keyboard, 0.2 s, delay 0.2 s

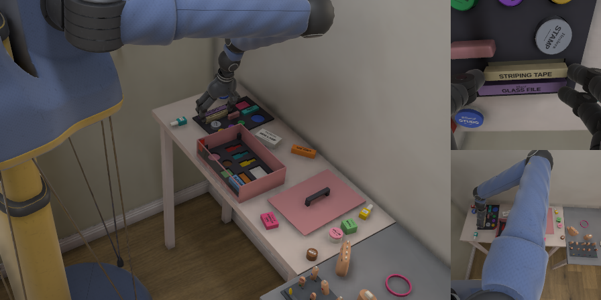R 20 1283 1706, -15 97 20, -87 -3 -50, 93, tips 0 -61 176, 15 58 178, -15 52 178. Camera 1325, 3 65 76, 100 -4 0

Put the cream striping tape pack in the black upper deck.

> d1 s1 x3
